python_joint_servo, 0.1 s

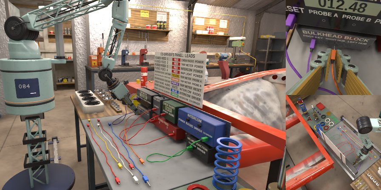R joints -58 68 130 -24 -54 -11, 308 643 64, 0 61 -79, 100 -1 0, 11. Torso joints 318. Camera 1513 123 483, -88 42 -23, 42 91 1
arm.servo_j([-1.005, 1.179, 2.276, -0.415, -0.940, -0.198])
arm.gripper.move(0.011)
torso.move(0.318)

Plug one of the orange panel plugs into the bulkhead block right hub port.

arm.servo_j([-1.005, 1.179, 2.274, -0.416, -0.939, -0.197])
arm.gripper.move(0.000)
